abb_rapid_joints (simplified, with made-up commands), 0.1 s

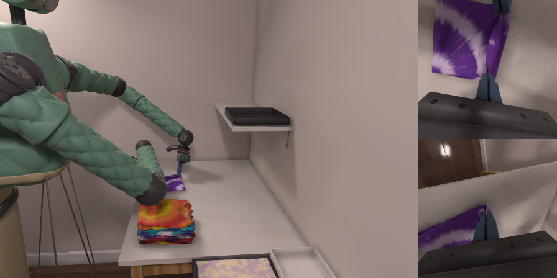R joints 43 -15 -93 81 -152 71 -80, 440 525 819, 21 39 -90, -2 92 39, 3. L joints 61 73 -95 101 85 -67 28, 580 532 822, -21 -10 -97, -1 100 -10, 2. Torso joints 840. Base. Camera 442 -1033 1472, 19 94 -27, 98 -19 2
T_ROB_R: MoveAbsJ [43.4,-15.4,-92.9,80.9,-151.5,70.8,-79.8], v10, fine, tool0;
T_ROB_R: g_MoveTo 2.8;
T_ROB_L: MoveAbsJ [60.7,72.9,-94.7,101.2,85.0,-67.2,28.2], v10, fine, tool0;
T_ROB_L: g_MoveTo 2.5;
Set_torso [839.8];
Set_base [0.0,0.0,0.0];

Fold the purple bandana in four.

T_ROB_R: MoveAbsJ [42.9,-15.5,-93.4,79.9,-152.2,69.6,-79.6], v80, fine, tool0;
T_ROB_R: g_MoveTo 0.0;
T_ROB_L: MoveAbsJ [60.0,72.3,-94.8,100.2,84.9,-66.6,27.9], v80, fine, tool0;
T_ROB_L: g_MoveTo 4.5;
